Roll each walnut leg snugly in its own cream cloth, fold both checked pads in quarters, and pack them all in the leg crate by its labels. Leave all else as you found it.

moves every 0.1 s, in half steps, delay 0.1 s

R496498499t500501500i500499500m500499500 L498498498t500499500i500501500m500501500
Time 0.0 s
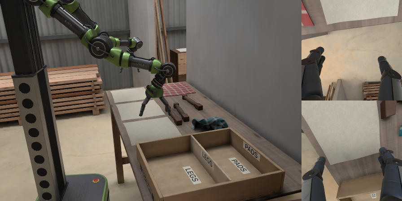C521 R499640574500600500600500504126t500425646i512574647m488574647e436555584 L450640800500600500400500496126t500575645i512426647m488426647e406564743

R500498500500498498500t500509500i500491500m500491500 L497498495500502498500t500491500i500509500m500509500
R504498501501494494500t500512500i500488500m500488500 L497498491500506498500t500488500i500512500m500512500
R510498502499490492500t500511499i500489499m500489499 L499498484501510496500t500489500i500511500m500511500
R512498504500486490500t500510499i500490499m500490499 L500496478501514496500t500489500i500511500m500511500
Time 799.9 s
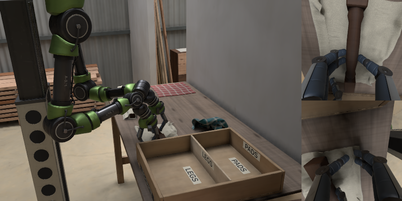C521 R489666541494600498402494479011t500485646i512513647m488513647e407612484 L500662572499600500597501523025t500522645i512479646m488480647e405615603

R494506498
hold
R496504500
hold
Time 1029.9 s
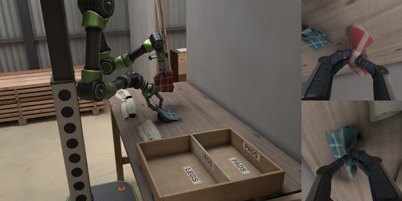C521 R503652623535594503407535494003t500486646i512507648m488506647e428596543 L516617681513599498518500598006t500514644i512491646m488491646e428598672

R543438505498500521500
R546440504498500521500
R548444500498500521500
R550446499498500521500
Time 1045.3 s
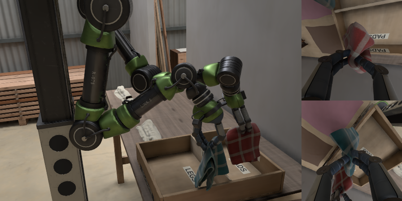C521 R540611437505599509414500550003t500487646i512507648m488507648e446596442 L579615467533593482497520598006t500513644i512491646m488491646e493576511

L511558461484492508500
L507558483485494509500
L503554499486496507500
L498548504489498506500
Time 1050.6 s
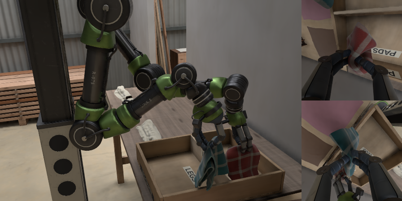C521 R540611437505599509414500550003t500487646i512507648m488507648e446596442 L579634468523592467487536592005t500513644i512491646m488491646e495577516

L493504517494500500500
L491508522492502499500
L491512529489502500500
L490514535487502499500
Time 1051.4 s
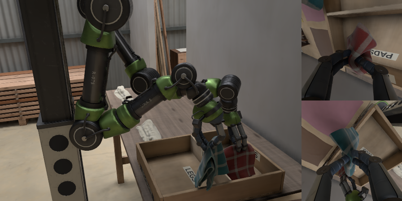C521 R540611437505599509414500550003t500487646i512507648m488507648e446596442 L577637476523588458489545588005t500513644i512491646m488491646e490584524

L488520547487498499500
L488520547487500499500
L488522545489500500500
L488522545489500500500
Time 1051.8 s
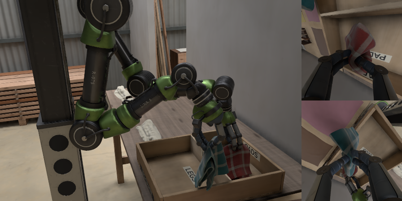C521 R540611437505599509414500550003t500487646i512507648m488507648e446596442 L575641483524584452488552585005t500513644i512491646m488491646e485588530

L487524542491500501500
L487526542491500501500
L488528540493500501500
L489530539495500502500
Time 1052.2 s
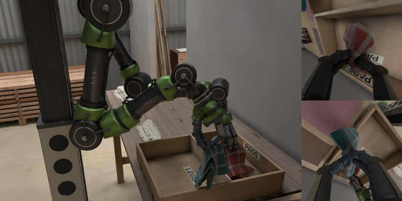C521 R540611437505599509414500550003t500487646i512507648m488507648e446596442 L574645490523582447488557582005t500512644i512491646m488491646e481590534

L489532537497500503500
L489532537497500503500
L490534535497500503500
L490534535497500503500
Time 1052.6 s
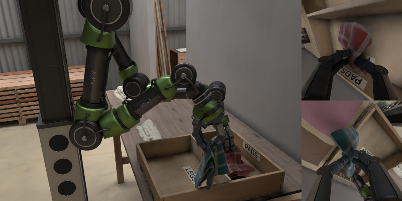C521 R540610437505599509414500550003t500487646i512507648m488507648e446596442 L572650497522580445488559580004t500512644i512491646m488491646e479592537

L491532533497500503500
L490530530498500504500
L491526527
L493522523499500502500
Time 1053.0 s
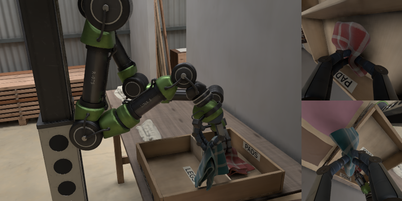C521 R540610437505599509414500550003t500487646i512507648m488507648e446596442 L571656502520580443486560579004t500512644i512491646m488491646e478592540

L493516517
L495510513
hold
hold
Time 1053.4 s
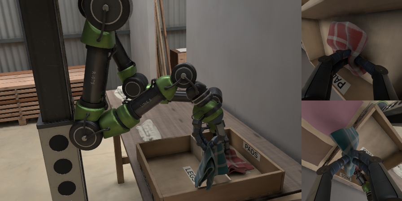C521 R540610437505599509414500550003t500487646i512507648m488507648e446596442 L570659505519580443486560579004t500512644i512491646m488491646e478593541

hold
L497500501
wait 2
L497500501t500491496i500507497m500509496
L497502501t500502499i500496499m500497499
Lt500513501i500485501m500485500
L497504501t500517502i500482501m500481501
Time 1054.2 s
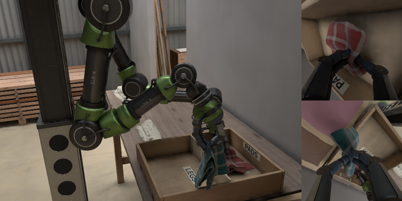C521 R540610437505599509414500550003t500487646i512507648m488507648e446596442 L570660506519580443486560579006t500513644i512489646m488490646e478593541

Lt500516502i500483501m500482501
L499504502t500508501i500491500m500491500
L498502504t500502500i500497500
L498502506
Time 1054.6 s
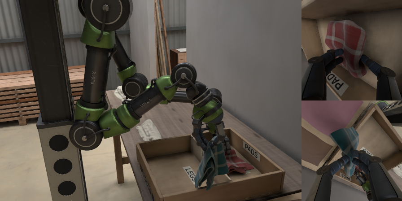C521 R540610437505599509414500550003t500487646i512507648m488507648e446596442 L570661506519580443486560579042t500530646i512471647m488471647e478593541

L495498507502500501500
L494498509504500502500
L495494511506500502500
L494490515507500503500
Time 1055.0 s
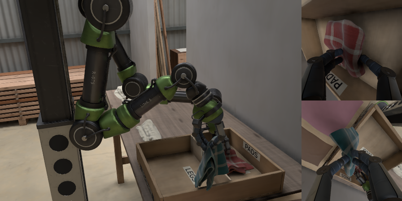C521 R540610437505599509414500550003t500487646i512507648m488507648e446596442 L570661507519580444486559579042t500530646i512471647m488471647e478593541

L493486517508500501500
L492482519510500502500
L493476517514500502500
L494468515521502502500
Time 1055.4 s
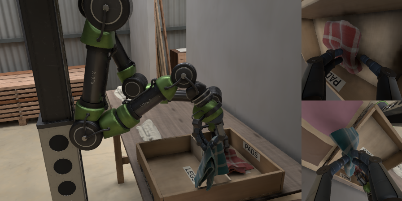C521 R540611437505599509414500550003t500487646i512507648m488507648e446596442 L569659509518583447485555582042t500530646i512471647m488471647e477593541

L494458510526502500500
L494452509526502500500
L495446507527502498500
L498444506525504497500
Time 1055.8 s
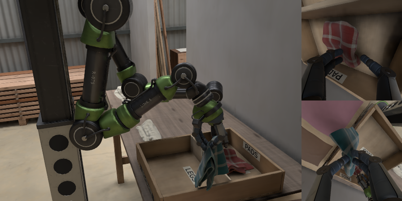C521 R540610437505599509414500550003t500487646i512507648m488507648e446596442 L568653512517589459485544589042t500530646i512471647m488471647e477593540

L498444506523506496500
L498442504520508493500
L498442504518508492500
L497444503518508492500
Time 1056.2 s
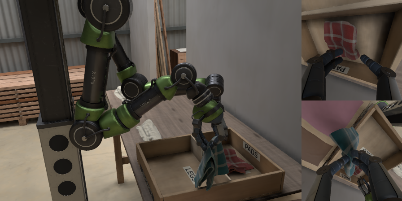C521 R540611437505599509414500550003t500487646i512507648m488507648e446596442 L568644513518594471489532594042t500530646i512471647m488471647e477593538

L497450503516506493500
L497458501513506494500
L497466501
L497474501508502497500
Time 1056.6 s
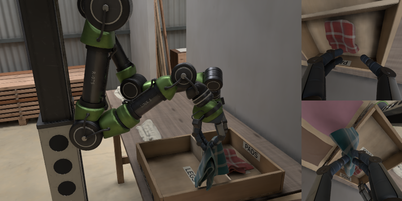C521 R540610437505599509414500550003t500487646i512507648m488507648e446596442 L568636513521595479494523597042t500530646i512471647m488471647e477593536

hold
L497492501
hold
hold
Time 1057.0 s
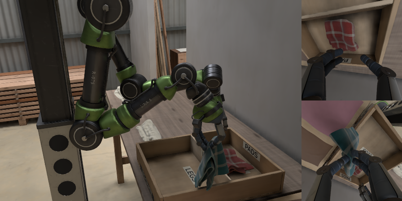C521 R540611437505599509414500550003t500487646i512507648m488507648e446597442 L568633514522596482495520598042t500530646i512471647m488471647e477592536

hold
L497498503500506500500
L496496505500510500500
L494496509503516499500
L493494512504522500500
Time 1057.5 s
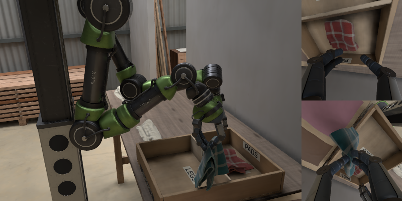C521 R540611437505599509414500550003t500487646i512507648m488507648e446596442 L568632514522596481498520598042t500530646i512471647m488471647e477593536

L491494516507528499500
L490492520507534499500
L489492521507538499500
L487490521507542499500
